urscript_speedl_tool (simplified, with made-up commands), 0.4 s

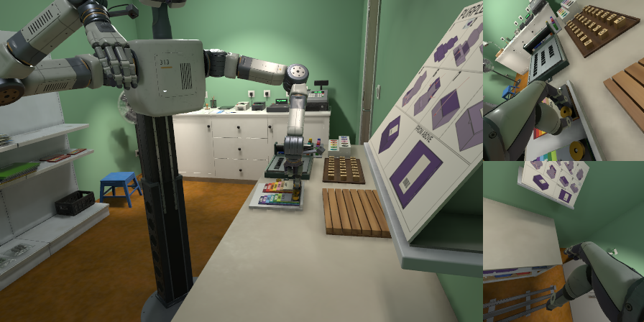R -282 35 776, 0 100 0, 64 0 -77, 96, tips 15 -12 123, 21 106 124, 4 106 125, -13 107 122, -28 104 102. L 212 502 1272, 0 100 0, -14 0 -99, 17, tips 15 -30 124, 24 -61 126, 7 -63 125, -10 -43 56, -22 -42 51. Base. Camera 559, -1 29 96, 100 5 0

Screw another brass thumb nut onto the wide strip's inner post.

right: speedl(in_tool([0.000, 0.000, 0.000, 0.00, 0.00, 0.00]), a=5)
right: rq_move(0)
right: set_thumb([0.000, 0.000, 0.000])
right: set_index([0.000, 0.000, 0.000])
right: set_middle([0.000, 0.000, 0.000])
right: set_ring([0.000, 0.000, 0.000])
right: set_little([0.000, 0.000, 0.000])
left: speedl(in_tool([0.001, 0.000, -0.011, 0.00, 0.01, -1.56]), a=5)
left: rq_move(213)
left: set_thumb([-0.001, 0.038, 0.010])
left: set_index([0.005, -0.021, 0.006])
left: set_middle([0.002, -0.018, 0.005])
left: set_ring([0.000, 0.000, 0.000])
left: set_little([0.000, 0.000, 0.000])
set_base([0.000, 0.000, 0.000])
